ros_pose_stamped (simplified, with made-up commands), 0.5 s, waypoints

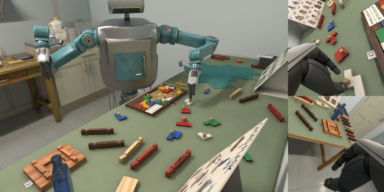R 380 -441 975, 0 0 -100, 100 0 0, 12, tips 15 28 125, 15 65 126, 7 43 74. L 488 279 830, 0 0 -100, -91 41 0, 12, tips 15 -28 125, 15 -66 126, 6 -44 75. Base. Camera 1410 -153 1310, -89 17 -43, 20 98 -3
right_pose: {position: {x: 0.3803, y: -0.4408, z: 0.9753}, orientation: {x: 0.707, y: 0.707, z: 0.001, w: 0.001}}
right_gripper: {position: 0.0118}
right_thumb: {thumb_x: 0.0148, thumb_y: 0.0275, thumb_z: 0.1247}
right_index: {index_x: 0.0153, index_y: 0.0653, index_z: 0.1257}
right_middle: {middle_x: 0.0065, middle_y: 0.0434, middle_z: 0.0741}
left_pose: {position: {x: 0.4884, y: 0.2790, z: 0.8303}, orientation: {x: -0.545, y: 0.839, z: 0.002, w: 0.001}}
left_gripper: {position: 0.0117}
left_thumb: {thumb_x: 0.0149, thumb_y: -0.0280, thumb_z: 0.1246}
left_index: {index_x: 0.0153, index_y: -0.0656, index_z: 0.1260}
left_middle: {middle_x: 0.0064, middle_y: -0.0438, middle_z: 0.0745}
base: {forward: 0.0000, left: 0.0000, turn_left: 0.000}

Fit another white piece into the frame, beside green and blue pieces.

right_pose: {position: {x: 0.3804, y: -0.4408, z: 0.9752}, orientation: {x: 0.707, y: 0.707, z: 0.001, w: 0.001}}
right_gripper: {position: 0.0119}
right_thumb: {thumb_x: 0.0146, thumb_y: 0.0278, thumb_z: 0.1241}
right_index: {index_x: 0.0153, index_y: 0.0657, index_z: 0.1259}
right_middle: {middle_x: 0.0065, middle_y: 0.0433, middle_z: 0.0741}
left_pose: {position: {x: 0.4882, y: 0.2788, z: 0.8091}, orientation: {x: -0.544, y: 0.839, z: 0.002, w: 0.001}}
left_gripper: {position: 0.0000}
left_thumb: {thumb_x: 0.0150, thumb_y: -0.0381, thumb_z: 0.1247}
left_index: {index_x: 0.0166, index_y: -0.0509, index_z: 0.1253}
left_middle: {middle_x: 0.0063, middle_y: -0.0439, middle_z: 0.0742}
base: {forward: -0.0001, left: 0.0001, turn_left: 0.000}
